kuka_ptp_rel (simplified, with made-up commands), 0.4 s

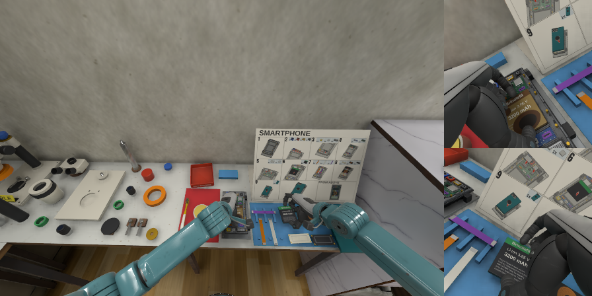R joints 5 45 -28 107 35 -44 36, 416 -234 29, -4 30 -95, 100 8 -1, 36, tips 15 12 112, 15 81 113, 6 44 64. L joints 18 5 -52 95 -7 -65 62, 416 -45 29, -1 -30 -95, -100 0 1, 35, tips 15 -13 113, 15 -81 114, 6 -44 66. Torso joints 369. Base. Camera 130 2 645, 72 2 -70, 3 -100 0

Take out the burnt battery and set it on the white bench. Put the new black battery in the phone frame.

R: PTP_REL {A1 1.81, A2 -10.90, A3 -2.73, A4 3.74, A5 -13.01, A6 -10.02, A7 6.54}
R: GRIP(20.7)
R: SET_thumb({thumb_x 0.8, thumb_y 1.1, thumb_z -0.4})
R: SET_middle({middle_x 0.0, middle_y 1.0, middle_z -0.3})
L: PTP_REL {A1 -1.09, A2 5.23, A3 2.69, A4 8.96, A5 3.94, A6 -4.04, A7 -2.62}
L: GRIP(20.6)
L: SET_thumb({thumb_x 0.0, thumb_y -0.9, thumb_z -0.8})
L: SET_middle({middle_x 0.0, middle_y -0.4, middle_z -1.0})
